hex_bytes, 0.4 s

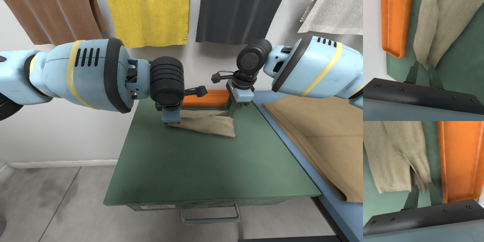R 195 314 381, 0 99 13, -3 -13 99, 26. L -28 297 332, 0 86 50, 2 50 -86, 26. Base. Head 0 45. Camera 1152, 0 71 71, 100 0 0

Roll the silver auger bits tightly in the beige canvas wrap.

7FF7F98C6800800800C3F8067F58CB800800800C42800800800800800
